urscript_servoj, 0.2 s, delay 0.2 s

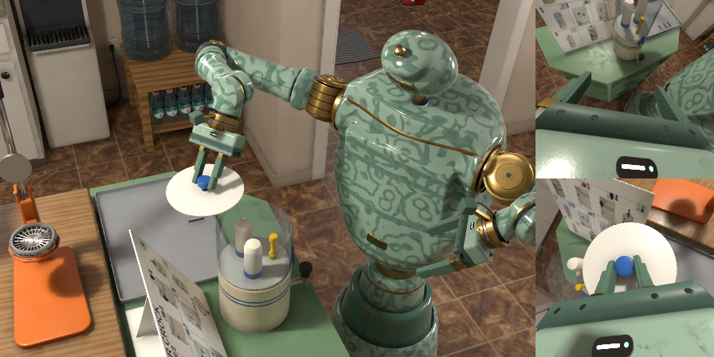R joints 120 73 -89 129 112 -94 -103, 462 -285 328, 59 11 -80, 17 -99 -1, 31. L joints 52 82 -15 139 -82 78 -34, 333 200 338, 26 -70 -66, -94 -35 0, 110. Torso joints 347. Base. Camera 1227 512 1266, -59 -48 -65, -64 77 2
servoj([2.1020, 1.2690, -1.5555, 2.2436, 1.9557, -1.6383, -1.8015]) # right
rq_move(184) # right
servoj([0.9044, 1.4356, -0.2666, 2.4295, -1.4321, 1.3644, -0.5968]) # left
rq_move(0) # left
set_torso([0.347])
set_base([0.000, 0.000, 0.0000])

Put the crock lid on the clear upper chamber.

servoj([2.0672, 1.2770, -1.5450, 2.2597, 1.9117, -1.5735, -1.8676]) # right
rq_move(255) # right
servoj([0.9028, 1.4374, -0.2658, 2.4297, -1.4301, 1.3626, -0.5976]) # left
set_base([0.000, 0.000, 0.0004])
